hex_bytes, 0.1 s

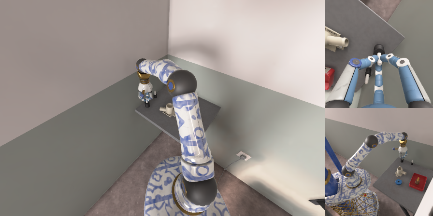R -109 561 589, -2 100 3, -81 -3 58, 6, tips 0 -9 146, 10 6 146, -10 6 146. Base. Head -12 48. Camera 1437, 0 74 67, 100 0 0

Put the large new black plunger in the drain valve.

80480079A800800800FFF800800800800800800800800800800800800800800
